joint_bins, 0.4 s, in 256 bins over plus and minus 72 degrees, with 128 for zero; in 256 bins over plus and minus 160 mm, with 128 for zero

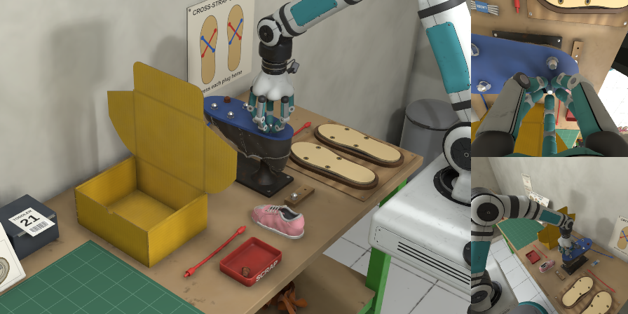R joints 2 24 105 0 50 -133, 578 -14 1014, 0 0 -100, -66 75 0, 21, tips 0 -19 146, 17 -6 146, 11 15 147, -11 15 146, -19 -5 147. Torso joints 722. Base. Camera -311 1224 1906, 52 -65 -55, -77 -64 3

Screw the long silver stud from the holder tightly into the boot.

128 129 128 128 127 115 34 128 128 128 128 128 128 128 128 128 128 128 128 128 128 128 128 128 128 128
